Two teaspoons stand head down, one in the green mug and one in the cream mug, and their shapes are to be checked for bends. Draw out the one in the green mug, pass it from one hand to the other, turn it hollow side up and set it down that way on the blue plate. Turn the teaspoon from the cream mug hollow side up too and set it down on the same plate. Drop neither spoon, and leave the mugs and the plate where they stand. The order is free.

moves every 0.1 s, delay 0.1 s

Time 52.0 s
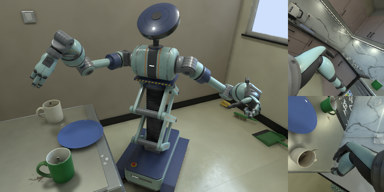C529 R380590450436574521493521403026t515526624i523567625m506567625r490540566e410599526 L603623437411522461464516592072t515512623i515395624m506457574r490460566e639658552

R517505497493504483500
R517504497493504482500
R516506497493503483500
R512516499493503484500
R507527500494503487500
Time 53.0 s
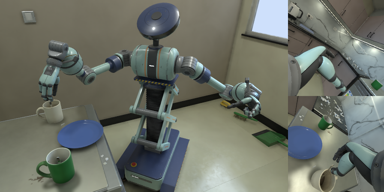C529 R390606446477597508489506401026t515526624i523567625m506567625r490540566e409613526 L603623437411522461464516592072t515512623i515395624m506457574r490460566e639658552

hold
hold
hold
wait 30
R497504499
R494510497
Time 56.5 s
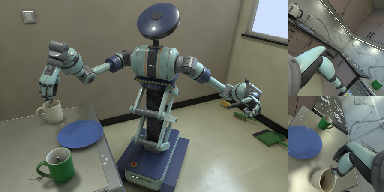C529 R390606446477597508489506401026t515526624i523567625m506567625r490540566e409613526 L603623437411522461464516592072t515512623i515395624m506457574r490460566e639658552

R494514498
R496514501
R497512503
R498511504
R500506503
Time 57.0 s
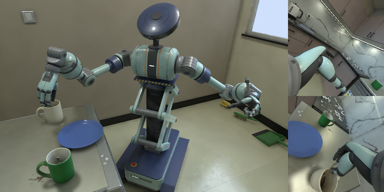C529 R387613446477597508489506401026t515526624i523567625m506567625r490540566e408617527 L603623437411522461464516592072t515512623i515395624m506457574r490460566e639658552

hold
hold
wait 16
Rt500503500i500498500m500498500
Rt500505500i500496500m500496500
Rt500505500
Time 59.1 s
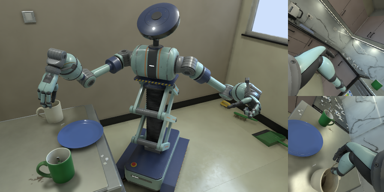C529 R387614446477597508489506401023t515528624i524566625m506566625r490540566e408618528 L603623437411522461464516592072t515512623i515395624m506457574r490460566e639658552

Rt500504500i500496500m500496500
Rt500504500i500496500m500496500
Rt500504500i500496500m500496500
Rt500504500i500496500m500496500
Rt500504500i500496500m500496500
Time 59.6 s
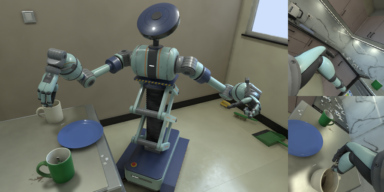C529 R387614446477597508489506401010t515535624i524559625m506560625r490540566e408618528 L603623437411522461464516592072t515512623i515395624m506457574r490460566e639658552

Rt500504500i500496500m500496500
Rt500504500i500496500m500496500
Rt500504500i500495500m500496500
Rt500505500i500495500m500495500
Rt500502499i500500499m500499500
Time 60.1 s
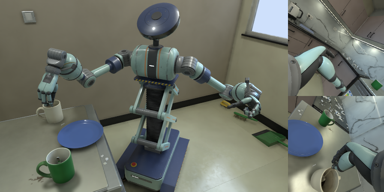C529 R387614446477597508489506401000t515539625i524553626m507554626r490540566e408618528 L603623437411522461464516592072t515512623i515395624m506457574r490460566e639658552

Rt500507497i499499498m500499498r500500498
Ri499499499m499498498r500500497
Rt501508498i499497500m499496499
Rt501506498i499496499m500496499r500500497
Rr500500497
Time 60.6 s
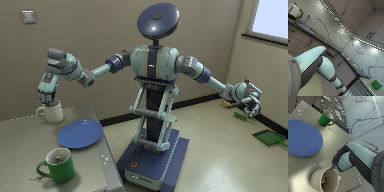C529 R387614446477597508489506401000t515542624i523553625m506553625r490540563e408618528 L603623437411522461464516592072t515512623i515395624m506457574r490460566e639658552

hold
Rr500501497
R501496501t500508498m499496498
R502485499t500509497i500497499r500501497
R503473497r500501498
